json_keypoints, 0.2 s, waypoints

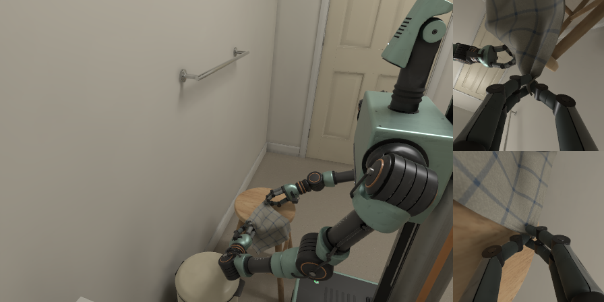R 412 -277 488, 82 33 -47, 43 18 88, 0, tips 0 -6 146, 12 3 148, -12 -1 146. L 455 -85 491, 5 -99 -11, 86 10 -49, 0, tips 0 8 146, 12 -3 147, -12 -4 148. Camera 230 792 1311, 30 -83 -47, -94 -35 1
{"right": {"points": [313.5, -317.1, 544.6, 407.4, -278.9, 479.6, 416.0, -275.3, 497.3], "thumb": [0.0, -6.4, 145.9], "index": [11.5, 3.2, 147.8], "middle": [-11.5, -0.7, 146.1]}, "left": {"points": [449.2, 34.0, 503.7, 463.6, -84.3, 486.0, 446.4, -86.2, 495.9], "thumb": [0.0, 7.7, 146.5], "index": [11.5, -3.1, 147.4], "middle": [-11.5, -4.1, 148.2]}}

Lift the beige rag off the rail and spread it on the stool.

{"right": {"points": [312.8, -317.1, 544.1, 406.9, -279.7, 478.8, 415.8, -276.0, 496.9], "thumb": [0.0, 4.0, 140.8], "index": [11.5, -6.2, 142.8], "middle": [-11.5, -6.6, 143.4]}, "left": {"points": [449.0, 33.9, 503.9, 463.4, -84.3, 486.2, 446.1, -86.2, 496.1], "thumb": [0.0, -4.1, 141.2], "index": [11.5, 6.6, 143.0], "middle": [-11.5, 6.8, 143.3]}}
